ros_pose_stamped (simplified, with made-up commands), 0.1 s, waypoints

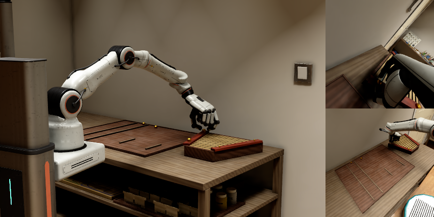R 783 -291 886, 1 -1 -100, 4 -100 1, 12, tips 23 42 155, 26 89 157, 10 63 95, -14 59 83, -32 58 75. Base. Camera -1330 -1187 1414, 87 47 -18, 47 -88 0
pose: {position: {x: 0.7832, y: -0.2910, z: 0.8858}, orientation: {x: 1.000, y: 0.018, z: 0.007, w: 0.003}}
gripper: {position: 0.0124}
thumb: {thumb_x: 0.0235, thumb_y: 0.0421, thumb_z: 0.1549}
index: {index_x: 0.0257, index_y: 0.0888, index_z: 0.1573}
middle: {middle_x: 0.0095, middle_y: 0.0628, middle_z: 0.0945}
ring: {ring_x: -0.0139, ring_y: 0.0593, ring_z: 0.0827}
little: {little_x: -0.0317, little_y: 0.0579, little_z: 0.0750}
base: {forward: 0.0000, left: 0.0000, turn_left: 0.000}

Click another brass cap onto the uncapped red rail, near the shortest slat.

pose: {position: {x: 0.7838, y: -0.2909, z: 0.8850}, orientation: {x: 1.000, y: 0.020, z: 0.007, w: 0.004}}
gripper: {position: 0.0127}
thumb: {thumb_x: 0.0245, thumb_y: 0.0431, thumb_z: 0.1549}
index: {index_x: 0.0247, index_y: 0.0898, index_z: 0.1563}
middle: {middle_x: 0.0085, middle_y: 0.0628, middle_z: 0.1025}
ring: {ring_x: -0.0139, ring_y: 0.0583, ring_z: 0.0867}
little: {little_x: -0.0306, little_y: 0.0559, little_z: 0.0820}
base: {forward: 0.0006, left: 0.0002, turn_left: 0.000}
